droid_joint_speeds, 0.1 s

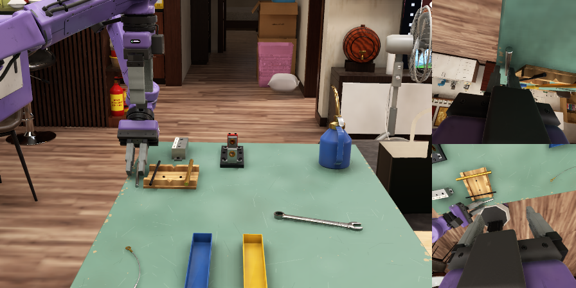R joints 107 50 95 92 50 137 172, 516 -249 236, 0 0 -100, 0 -100 0, 94. L joints 122 -4 33 95 54 -25 73, 469 -120 18, 1 -71 -71, 100 1 0, 19. Torso joints 660. Camera 704 -1305 475, -3 95 -31, 100 4 0

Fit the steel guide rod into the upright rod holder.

[0.00, 0.00, 0.00, 0.01, 0.00, 0.01, 0.01, 0.00, -0.01, 0.03, 0.01, 0.02, 0.00, 0.02, -0.04, 1.00, 0.000]
